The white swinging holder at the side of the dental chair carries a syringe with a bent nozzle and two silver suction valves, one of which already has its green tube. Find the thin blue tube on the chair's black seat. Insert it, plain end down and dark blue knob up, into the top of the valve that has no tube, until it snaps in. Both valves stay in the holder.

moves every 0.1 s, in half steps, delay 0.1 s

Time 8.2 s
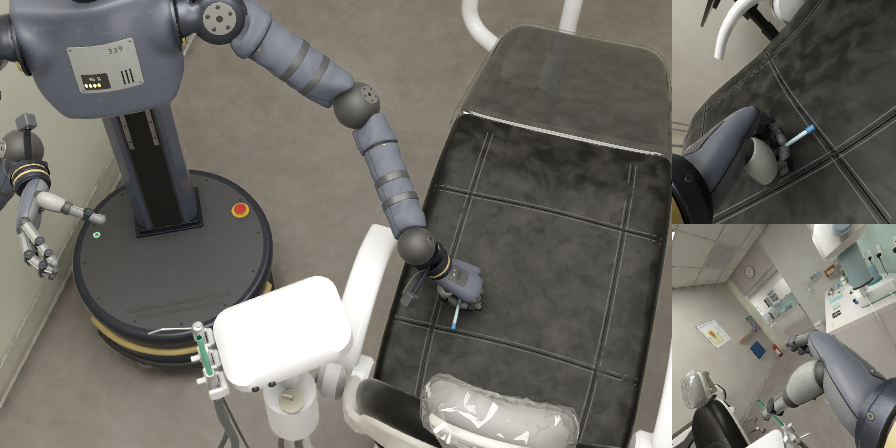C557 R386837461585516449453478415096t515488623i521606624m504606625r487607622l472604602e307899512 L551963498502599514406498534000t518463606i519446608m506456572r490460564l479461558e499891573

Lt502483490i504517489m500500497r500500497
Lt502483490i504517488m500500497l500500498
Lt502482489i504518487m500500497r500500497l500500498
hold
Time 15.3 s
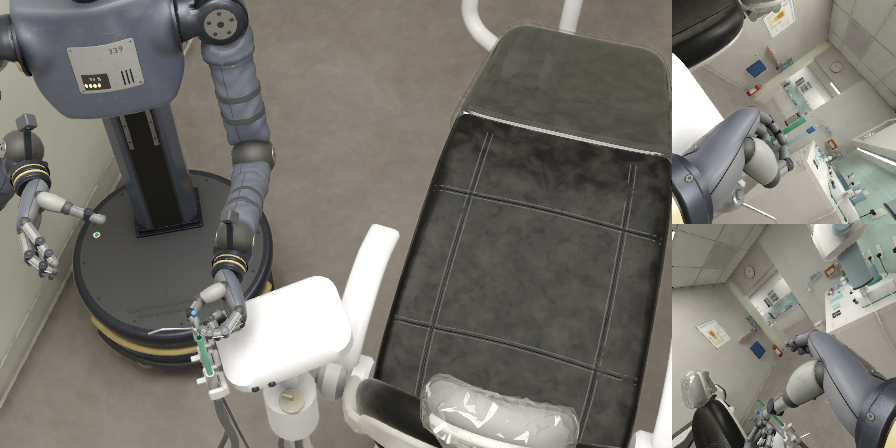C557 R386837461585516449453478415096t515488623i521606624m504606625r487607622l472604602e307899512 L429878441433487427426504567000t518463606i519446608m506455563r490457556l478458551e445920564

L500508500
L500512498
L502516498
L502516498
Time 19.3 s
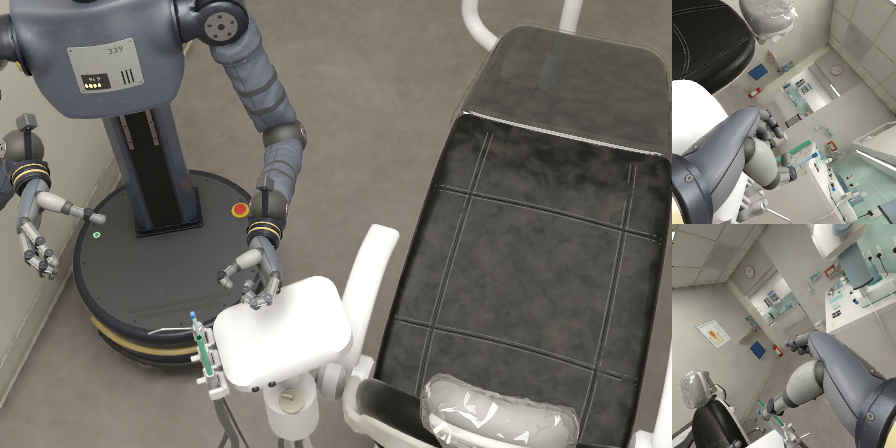C557 R386837461585516449453478415096t515488623i521606624m504606625r487607622l472604602e307899512 L445873454433487427426504567014t517474606i518432608m506456574r490460566l479461559e461920576

hold
hold
hold
hold
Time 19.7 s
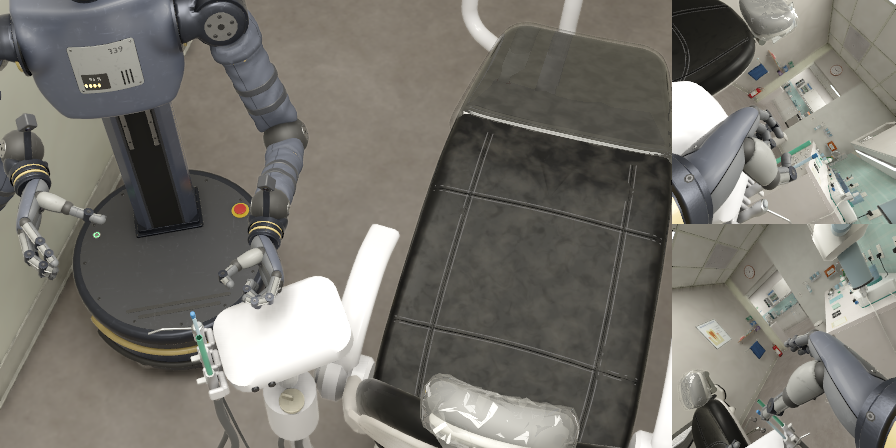C557 R386837461585516449453478415096t515488623i521606624m504606625r487607622l472604602e307899512 L445873455433487427426504567014t517474606i518432608m506456574r490460566l479461559e461920576

hold
hold
hold
hold
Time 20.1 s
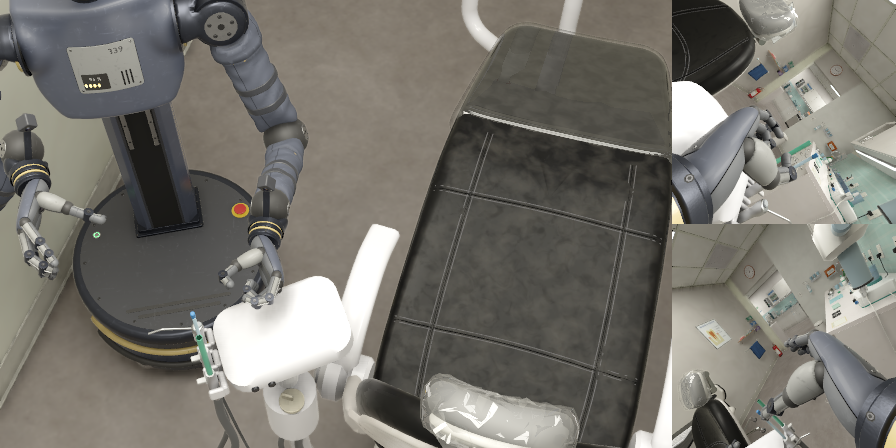C557 R386837461585516449453478415096t515488623i521606624m504606625r487607622l472604602e307899512 L445873455433487427426504567014t517474606i518432608m506456574r490460566l479461559e461920576

done
